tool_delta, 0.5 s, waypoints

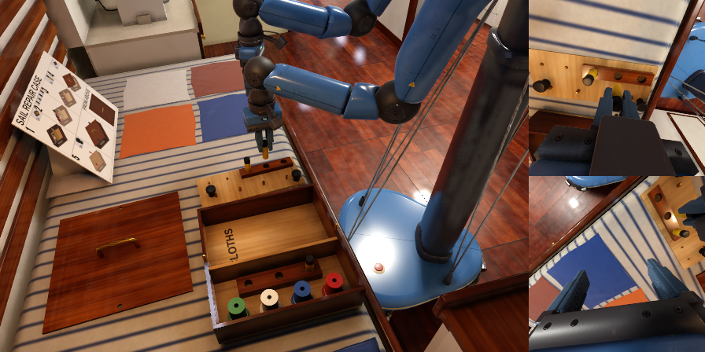R -63 548 953, 0 100 0, -21 0 -98, 94. L -41 648 783, -1 100 0, 97 1 23, 17. Base. Camera 1484, -5 70 71, 100 7 0

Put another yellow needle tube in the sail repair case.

R500500500 L410486470500500500496 B500500500
